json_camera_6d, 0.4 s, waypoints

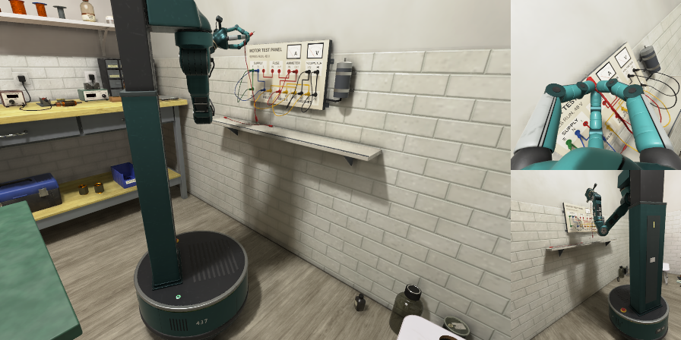R -40 -628 1228, 99 -14 8, 15 99 -5, 5, tips 0 -11 149, 9 5 150, -9 5 150. Base. Camera 1133, 1 -93 -37
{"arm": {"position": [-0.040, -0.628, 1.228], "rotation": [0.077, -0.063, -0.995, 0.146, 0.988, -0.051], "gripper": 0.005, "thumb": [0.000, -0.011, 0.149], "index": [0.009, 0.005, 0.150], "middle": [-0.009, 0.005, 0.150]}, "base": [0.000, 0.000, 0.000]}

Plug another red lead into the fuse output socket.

{"arm": {"position": [-0.007, -0.653, 1.197], "rotation": [0.110, 0.123, -0.986, 0.116, 0.984, 0.135], "gripper": 0.000, "thumb": [0.000, -0.007, 0.148], "index": [0.001, 0.001, 0.146], "middle": [-0.002, 0.002, 0.146]}, "base": [0.000, 0.000, 0.000]}
